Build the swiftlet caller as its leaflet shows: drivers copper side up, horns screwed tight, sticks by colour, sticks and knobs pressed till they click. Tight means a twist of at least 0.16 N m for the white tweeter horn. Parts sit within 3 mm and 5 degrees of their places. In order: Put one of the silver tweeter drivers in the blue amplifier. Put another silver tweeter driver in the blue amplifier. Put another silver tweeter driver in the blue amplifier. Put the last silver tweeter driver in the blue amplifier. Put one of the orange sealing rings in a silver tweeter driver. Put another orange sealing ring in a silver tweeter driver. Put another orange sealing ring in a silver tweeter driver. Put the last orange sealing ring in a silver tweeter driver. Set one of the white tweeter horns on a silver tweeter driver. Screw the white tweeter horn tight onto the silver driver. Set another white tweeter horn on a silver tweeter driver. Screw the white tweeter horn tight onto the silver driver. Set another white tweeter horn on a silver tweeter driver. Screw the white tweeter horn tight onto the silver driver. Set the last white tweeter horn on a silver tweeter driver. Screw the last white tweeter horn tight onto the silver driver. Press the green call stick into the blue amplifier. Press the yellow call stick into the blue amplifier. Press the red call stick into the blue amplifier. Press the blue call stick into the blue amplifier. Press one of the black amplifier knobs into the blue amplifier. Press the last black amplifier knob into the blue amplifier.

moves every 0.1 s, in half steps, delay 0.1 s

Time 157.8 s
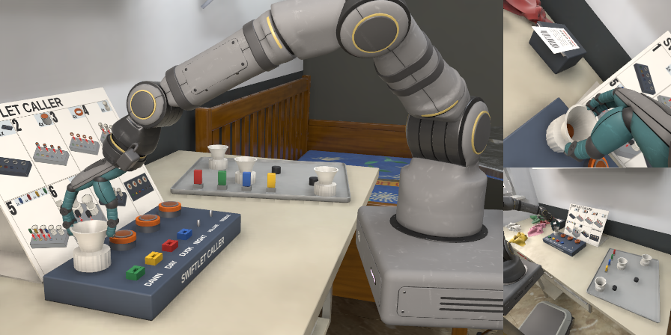C514 R441569446502600499405502530047t514510605i520571606m505569606e537490428

R500488500504598503500
R500490500504598503500m500496499
R500492500503590501500t504508500e473590483
R503492501503564501500t507508500
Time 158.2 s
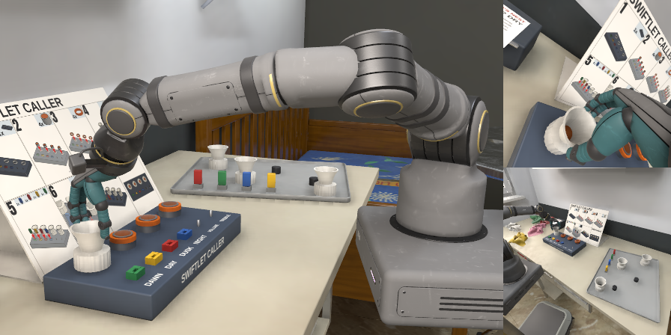C514 R441568446500600499436501577049t508507605i520570606m506569606e537507413

hold
R503494501t511509500
hold
R497496499500502500500
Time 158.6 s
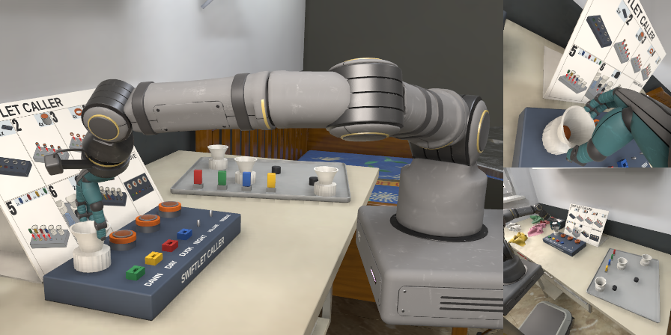C514 R441568446500600500453500588050t508507605i520570606m506569606e534515413

Rt511509500
hold
R500496500t506509500i499495500
R500496500500502500500t501504500i500498500m500498500
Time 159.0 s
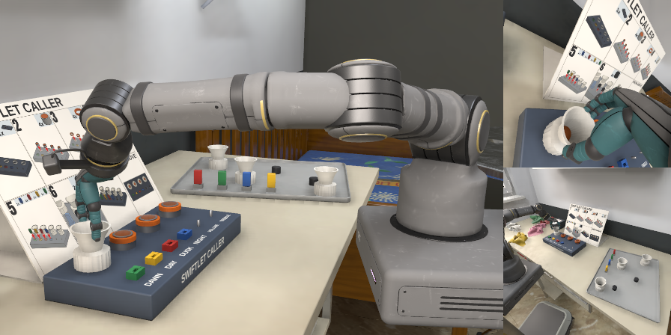C514 R441568446500600500454500589051t515507605i520570606m505569606e533515413

R500496500500506500500t498500500i501500500m500501500
R500496500500508500500t498499500i500501500
Rt499498500i500501500m500501500
R500496500t500498500i499502500m500502500
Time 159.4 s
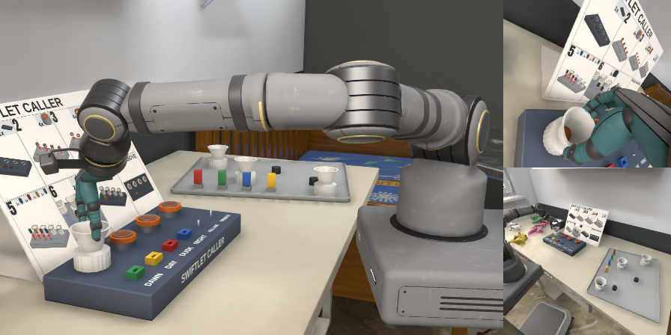C514 R441567446500600500456500590054t513505605i520572606m505571606e533516413

R501494502t500496500i500503500m500503500
R503478505t500494500i500507500m500510499
R506456515t500498500i500503500m500507499
R520442546t500496499i500505499m500507499
